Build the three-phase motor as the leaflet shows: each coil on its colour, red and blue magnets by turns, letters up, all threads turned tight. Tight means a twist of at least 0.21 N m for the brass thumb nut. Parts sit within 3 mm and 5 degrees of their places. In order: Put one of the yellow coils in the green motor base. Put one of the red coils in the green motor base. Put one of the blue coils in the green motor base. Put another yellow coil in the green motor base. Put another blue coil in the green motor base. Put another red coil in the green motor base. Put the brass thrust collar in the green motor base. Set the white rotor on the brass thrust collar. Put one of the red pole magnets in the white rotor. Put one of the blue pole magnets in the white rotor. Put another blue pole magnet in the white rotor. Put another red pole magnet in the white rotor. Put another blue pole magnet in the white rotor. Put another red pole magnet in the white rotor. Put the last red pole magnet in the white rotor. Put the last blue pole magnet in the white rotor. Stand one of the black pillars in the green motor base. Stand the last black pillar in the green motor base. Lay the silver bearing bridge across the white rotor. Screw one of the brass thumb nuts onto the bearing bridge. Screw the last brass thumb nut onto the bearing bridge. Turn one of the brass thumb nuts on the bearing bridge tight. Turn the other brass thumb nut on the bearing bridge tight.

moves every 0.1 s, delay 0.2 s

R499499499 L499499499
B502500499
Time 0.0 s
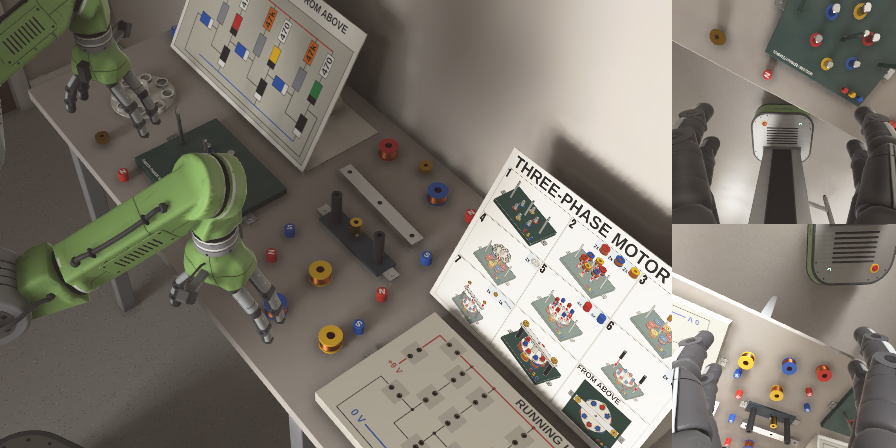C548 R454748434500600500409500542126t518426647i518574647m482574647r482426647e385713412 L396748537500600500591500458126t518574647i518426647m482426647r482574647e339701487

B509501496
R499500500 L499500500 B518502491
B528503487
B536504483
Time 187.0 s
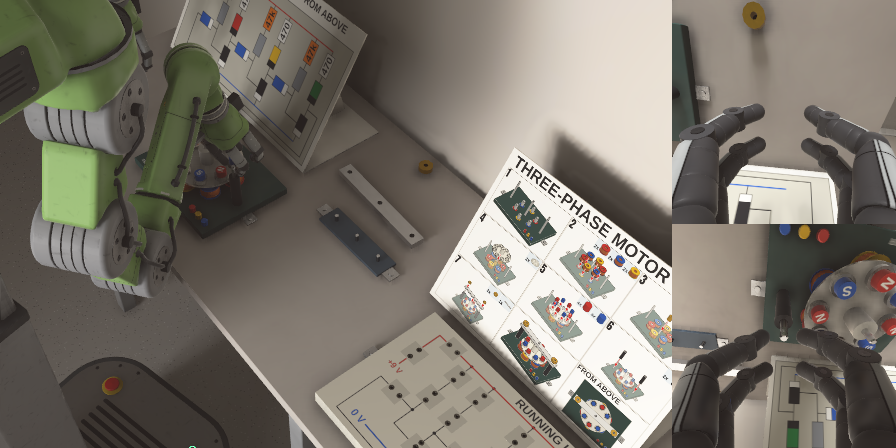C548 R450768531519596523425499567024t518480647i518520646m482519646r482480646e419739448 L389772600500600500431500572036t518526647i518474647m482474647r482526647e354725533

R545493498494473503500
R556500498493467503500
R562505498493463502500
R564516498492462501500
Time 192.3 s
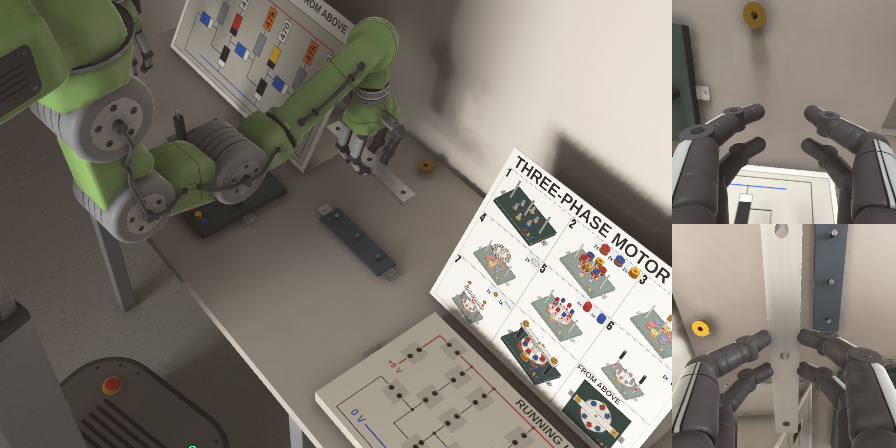C548 R506767531501600500418501443022t518482645i518520646m482520646r482482646e450719478 L389772600500600500431500572036t518526647i518474647m482474647r482526647e354725533

R425497516
R424500516500499501500
R424500516500498501500
R425500516
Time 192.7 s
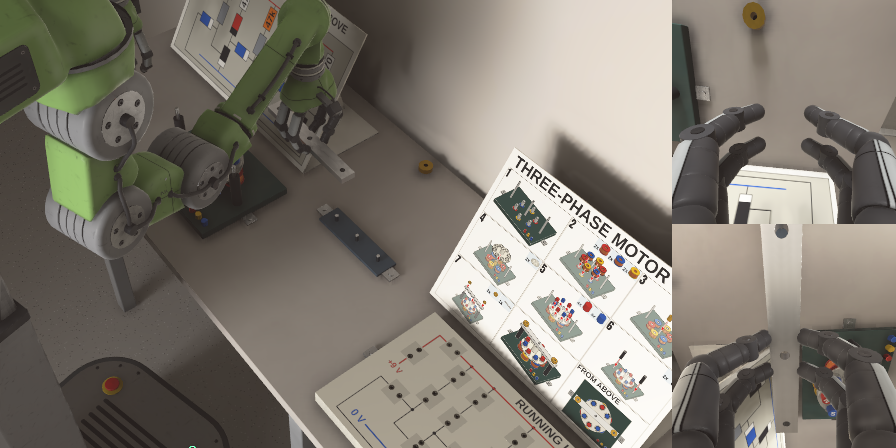C548 R477762537501600500419501441022t518482645i518520646m482520646r482482646e437720475 L389772600500600500431500572036t518526647i518474647m482474647r482526647e354725533

R428500515
R437502512500499501500e484500502
R450504510
R468507506
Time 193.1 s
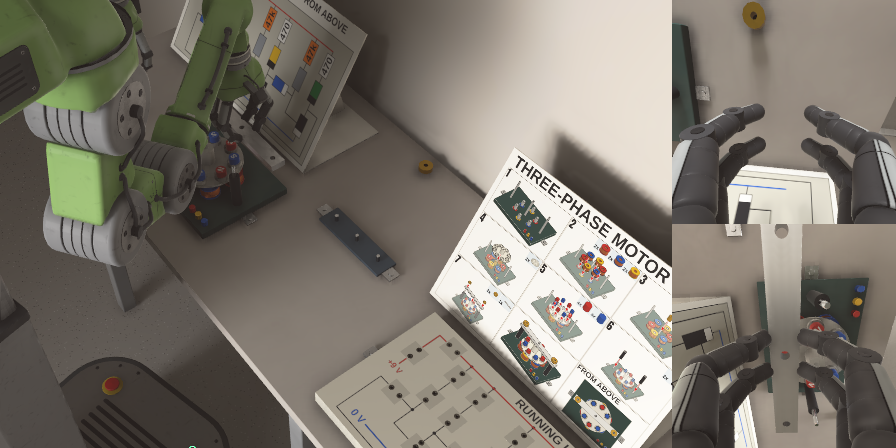C548 R447762544502600500420501440022t518482645i518520646m482520646r482482646e426723473 L389772600500600500431500572036t518526647i518474647m482474647r482526647e354725533

R483509503
R494506500
R498502499
R499499499501499501500
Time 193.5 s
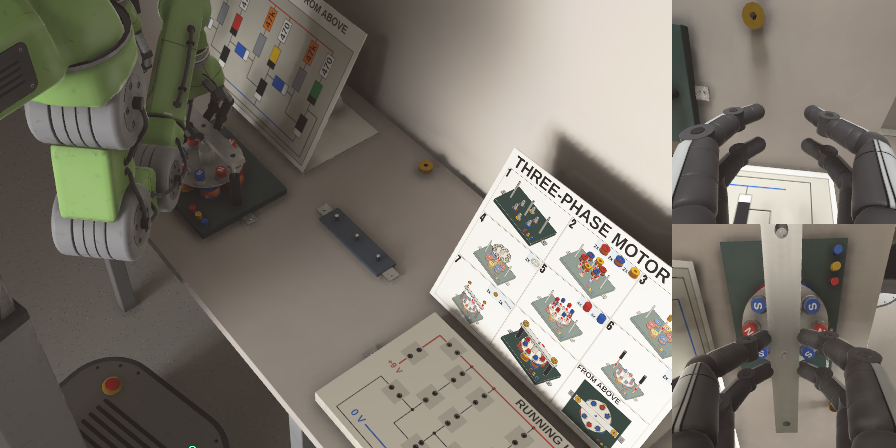C548 R432765548501600500421501439022t518482645i518520646m482520646r482482646e423724474 L389773600500600500431500572036t518526647i518474647m482474647r482526647e354724533

hold
hold
R501501499499501500500
R502503499499501499500
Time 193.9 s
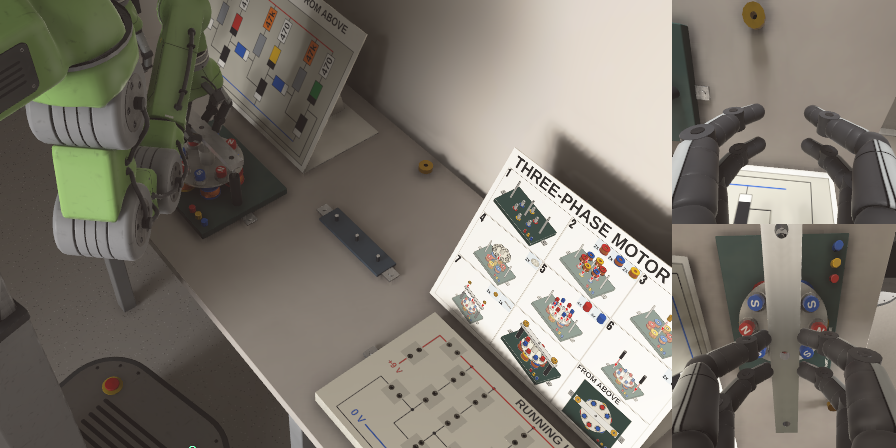C548 R432766548500600500421500438022t518482645i518520646m482520646r482482646e423725474 L389772600500600500431500572036t518526647i518474647m482474647r482526647e354724533

R502504499
R500504499
R500503499
R500504499
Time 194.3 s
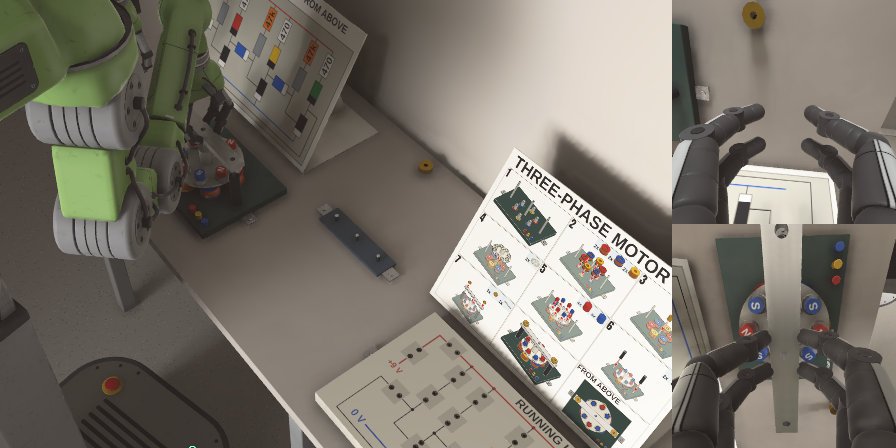C548 R432768548501600499421500439022t518482645i518520646m482520646r482482646e423725474 L389772600500600500431500572036t518526647i518474647m482474647r482526647e354724533

R500511499
R499517499
R499514498r500529486
R500507498
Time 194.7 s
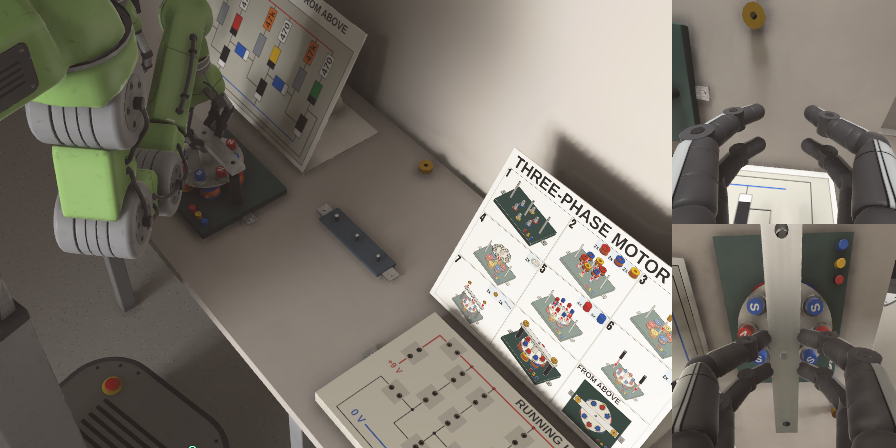C548 R432771548501600499421501439022t518482645i518520646m482520646r482482646e423727474 L389772600500600500431500572036t518526647i518474647m482474647r482526647e354724533

R500502499
R500500499
hold
hold
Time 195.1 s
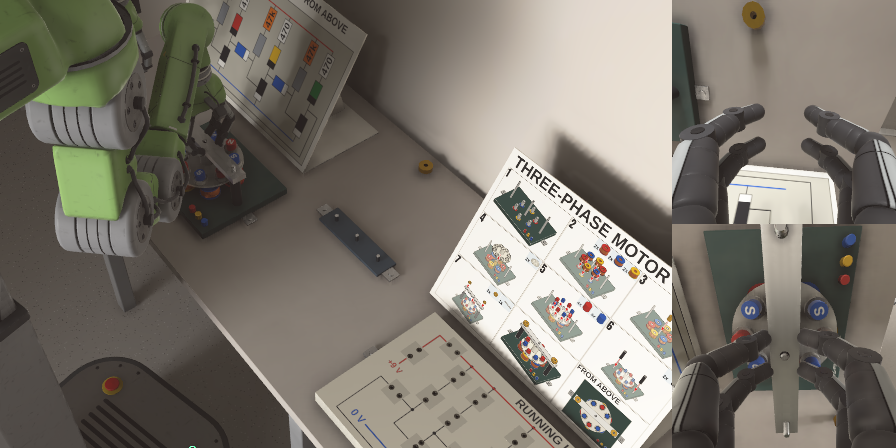C548 R432775548501600499421500439022t518482645i518520646m482520646r482482646e422729473 L389772600500600500431500572036t518526647i518474647m482474647r482526647e354724533

hold
R500500499t500516494i500476490m500476490r500522491
Rt500506498i500491497m500492497r500508497
Rt500499500i500501500m500501500r500499500
Rt500499500i500501500m500501500r500499500
Rt500498500i500501500m500501500r500499500
Ri500501500m500501500r500499500
L500499498
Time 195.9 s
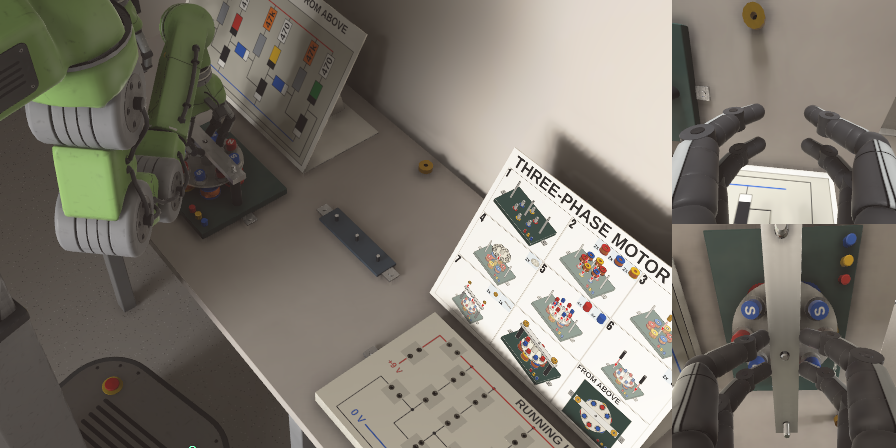C548 R432775548501600499421501439025t518480646i518521646m482521646r482480646e422729474 L389772600500600500431500572036t518526647i518474647m482474647r482526647e354724533

L498499494500496500500
R499499498 L494501488500491500500
L487509475500481500500
R499498498m500499500 L481519463500471500500
R499494498 L477531456500466500500
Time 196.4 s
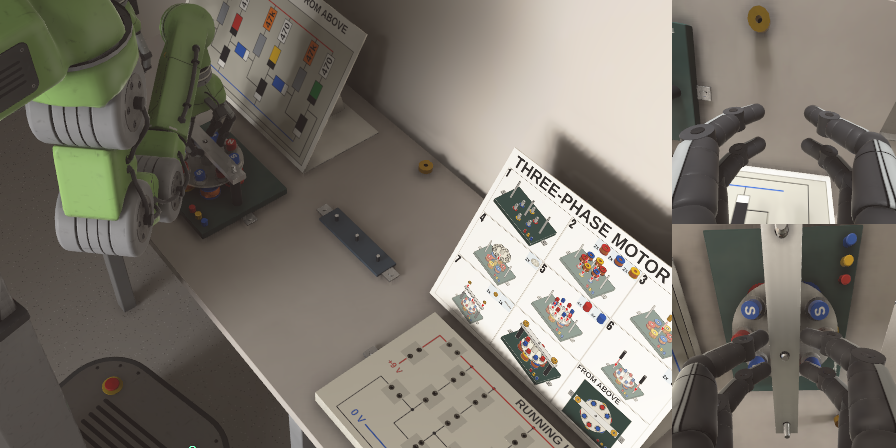C548 R432775548501600499421500439028t518479646i518523646m482523646r482479646e422729473 L388773598500600500427500568036t518526647i518474647m482474647r482526647e353725531

R500487498 L477537457500466500500
R504474499500502501500 L484530468500475500500
R511465501501505501500m500501500r500499500 L491518482500486500500
R526470502503511502500t500499500i500501500r500498500 L497508493499494500500
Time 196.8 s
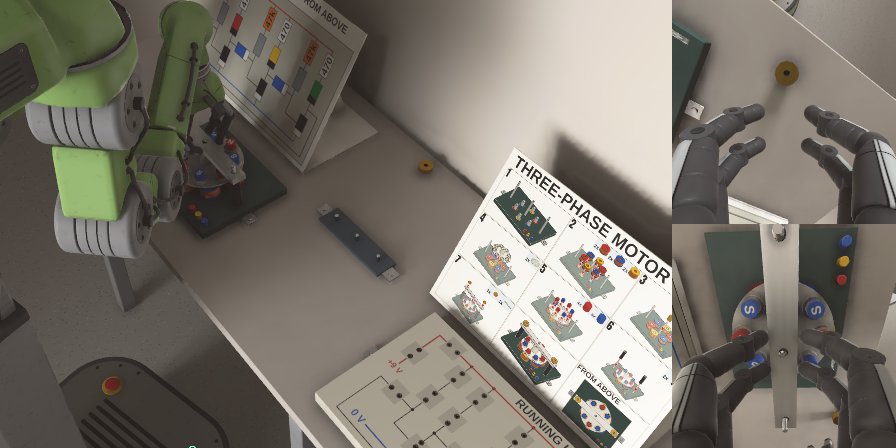C548 R432773548501600499421500439028t518479646i518523646m482522646r482479646e422728473 L380782584500600501406500535036t518526647i518474647m482474647r482526647e344734514

R541482502504517503500t500498500m500502500
R559491502507525504500
R572497502509531503500 L500499499
R580499502511534502500
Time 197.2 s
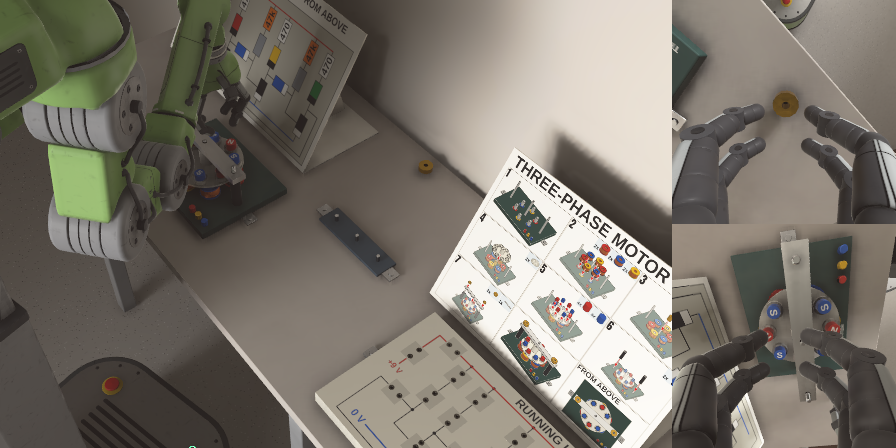C548 R439762548499600502414500448029t518478646i518523646m482523646r482478646e426723475 L377789578501600500401500516036t518526647i518474647m482474647r482526647e342736509

R582500503511535501500m500500501
R583500503512536499500
R582501504512536497500
R582508504512537496500
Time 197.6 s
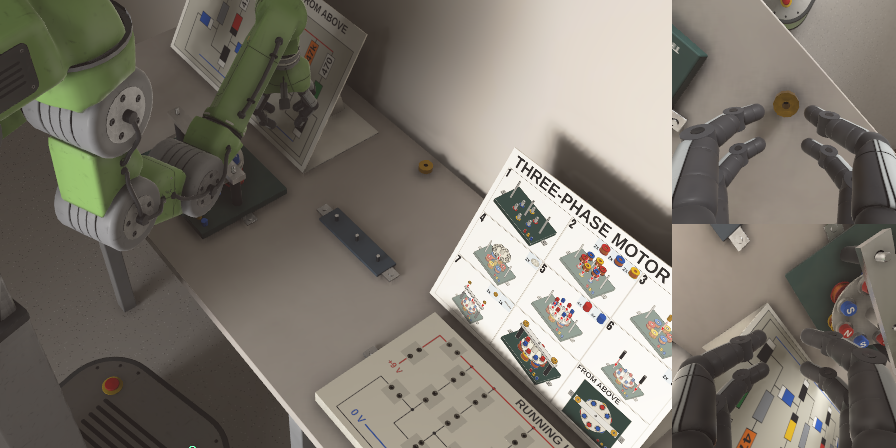C548 R474761550499598518400499497031t518477646i518524646m482524646r482477646e438727478 L377789577500600500401500516036t518526647i518474647m482474647r482526647e342736509

R581517504511537494500
R578531504510535493500
R573542505509533492500
R561547504508528492500
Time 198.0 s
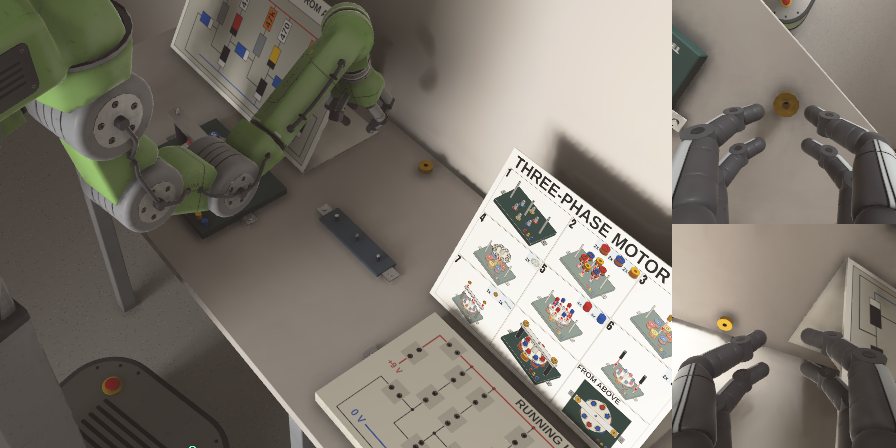C548 R505763552512595529409499542031t518477646i518524646m482524647r482477646e450729480 L377789578500600500401500517036t518526647i518474647m482474647r482526647e342736509

R545543503506521493500
R526531502504513495500
R512517501503507496500
R503506500
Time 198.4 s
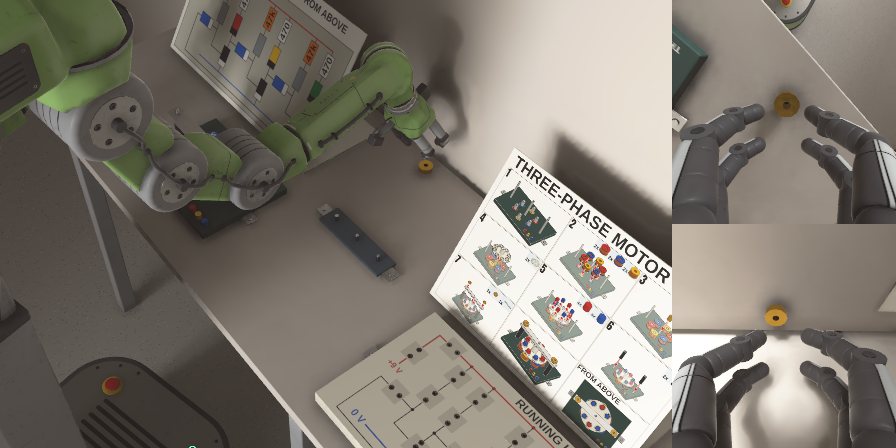C548 R536782554534590528437500578031t518477646i518524646m482524647r482477646e458728483 L377789578500600500401500517036t518526647i518474647m482474647r482526647e342736509

hold
hold
hold
hold
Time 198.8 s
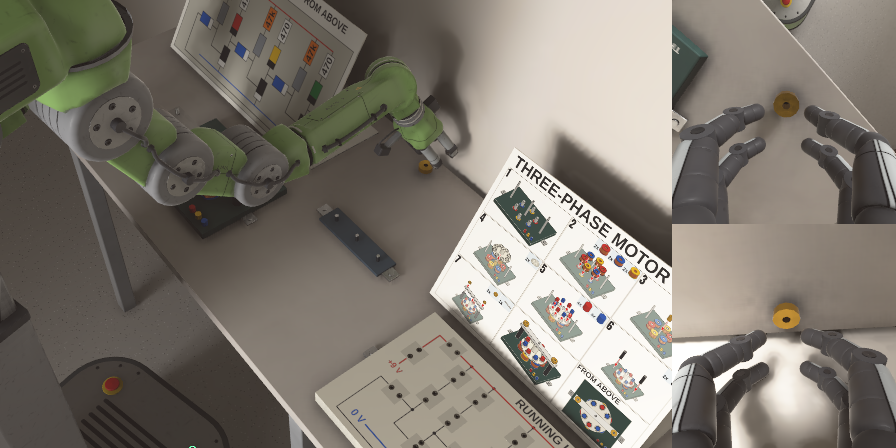C548 R540787554539588528442500582031t518477646i518524646m482524647r482477646e459728484 L377789577500600500401500517036t518526647i518474647m482474647r482526647e342736509

hold
L499504499
L498508500501500501500
L498512500
